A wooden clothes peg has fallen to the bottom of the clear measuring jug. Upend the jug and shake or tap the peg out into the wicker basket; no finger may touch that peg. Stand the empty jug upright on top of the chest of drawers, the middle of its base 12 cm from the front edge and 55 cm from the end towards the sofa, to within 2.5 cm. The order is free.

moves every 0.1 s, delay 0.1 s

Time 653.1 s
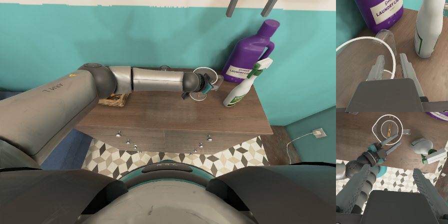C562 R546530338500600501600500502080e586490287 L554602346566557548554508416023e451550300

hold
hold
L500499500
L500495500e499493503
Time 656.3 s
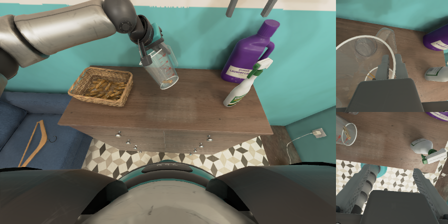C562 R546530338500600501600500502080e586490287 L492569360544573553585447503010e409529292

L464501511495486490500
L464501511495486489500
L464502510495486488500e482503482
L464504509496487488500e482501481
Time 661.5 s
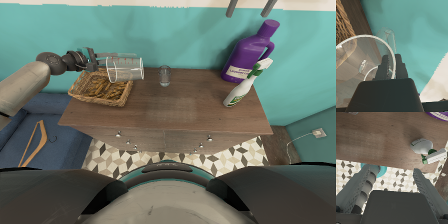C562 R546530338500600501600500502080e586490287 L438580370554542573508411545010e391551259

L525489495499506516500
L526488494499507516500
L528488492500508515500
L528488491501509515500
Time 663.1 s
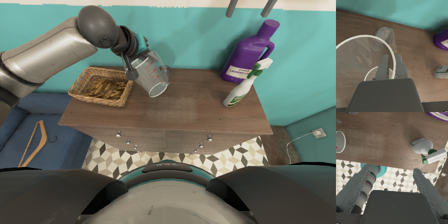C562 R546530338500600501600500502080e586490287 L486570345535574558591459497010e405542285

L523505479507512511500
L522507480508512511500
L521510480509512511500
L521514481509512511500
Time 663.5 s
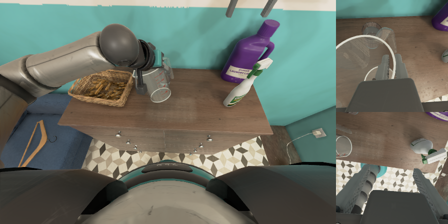C562 R546530338500600501600500502080e586490287 L494572338533572561595475479010e409544288

L521518481509511511500
L520523483510510511500e517514505
L518529485511510510500e517515502
L515537488511508509500e515521497
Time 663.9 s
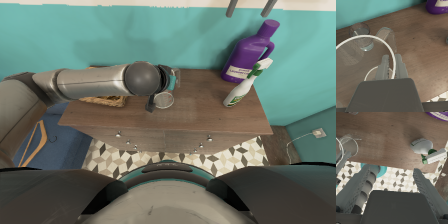C562 R546530338500600501600500502080e586490287 L504584329532567567591498459010e418551291

L511540492509505507500e513523493
L505533496505502505500e509517493
L501521499e504509495
L500509500e501504498
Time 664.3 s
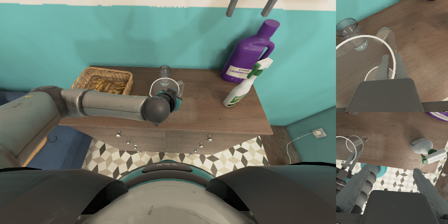C562 R546530338500600501600500502080e586490287 L507597327530563571589508456010e422558289

L499502500e500501500
hold
L500499500501500500500
L500499500
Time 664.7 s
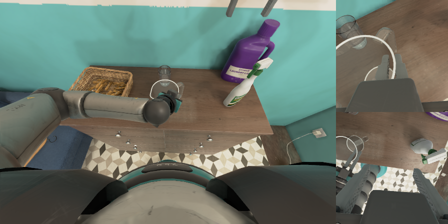C562 R546530338500600501600500502080e586490287 L507599327530563571589508456010e422558288

L499499500501500501500
hold
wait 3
L501499499
hold
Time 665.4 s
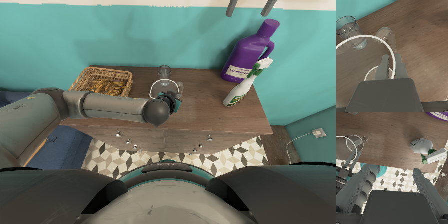C562 R546529338500600501600500502080e586490287 L507598328530563572589508456010e422559288

hold
hold
L497504499499500500500
L495508499498500499500
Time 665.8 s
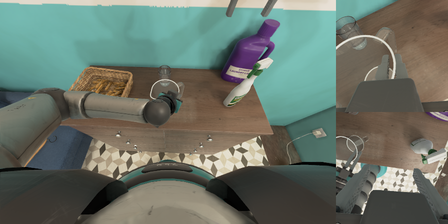C562 R546529338500600501600500502080e586490287 L508599327530563572589508456010e422559288

L495508499
L498506500499500500528
hold
hold
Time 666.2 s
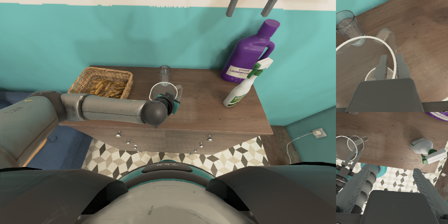C562 R546529338500600501600500502080e586490287 L506602327531564570589506455025e420559286

hold
hold
hold
L499500499
L497495494
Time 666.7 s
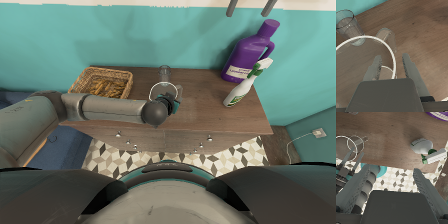C562 R546529338500600501600500502080e586490287 L506602327531564570589506455038e420559286

L495489488
L494477479e495494501
L495467475500500500540e499493504
L509463488500500500540e515493514
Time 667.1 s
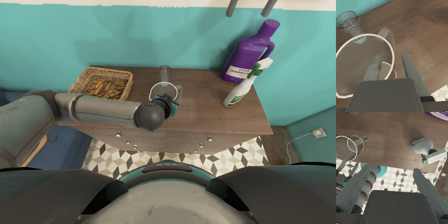C562 R546530338500600501600500502080e586490287 L504593319531564570589506455038e418558287

L526464505500500500540e533492523
L537470519500500500532e542490524
L541476527500500500481e544488521
L541480530e541487518
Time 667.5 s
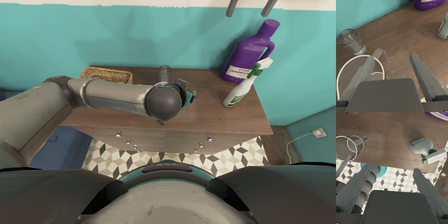C562 R546530338500600501600500502080e586490287 L515580323531564570589506455070e430555294

L539482529e538487514
L531487523e529489509
L521491516501500500500
L510496508
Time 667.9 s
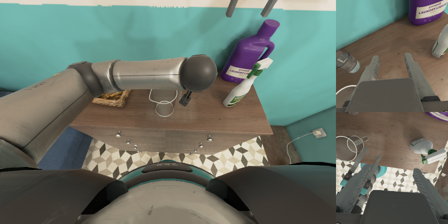C562 R546530338500600501600500502080e586490287 L531574335531565570589506455041e445549300

hold
L500500500
hold
L500500500500500500540
L499500500500500500540
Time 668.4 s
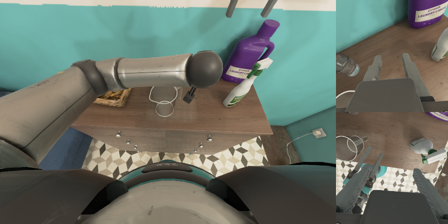C562 R546530338500600501600500502080e586490287 L532573336531564570589507455037e448548301

L499500500500500500540
L500500500500500500532
hold
hold
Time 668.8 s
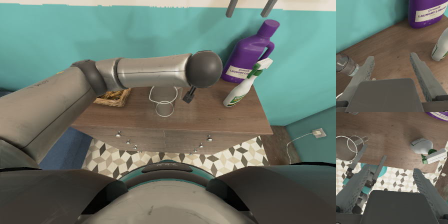C562 R546530338500600501600500502080e586490287 L532573336531564570589507455071e448549301

hold
hold
hold
hold
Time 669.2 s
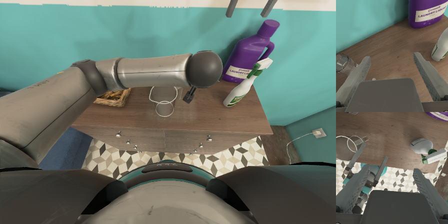C562 R546530338500600501600500502080e586490287 L532573336531564570589507455080e448549301

hold
hold
hold
hold
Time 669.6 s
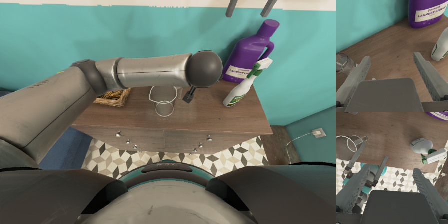C562 R546530338500600501600500502080e586490287 L532573336531564570589507455080e448549301

done
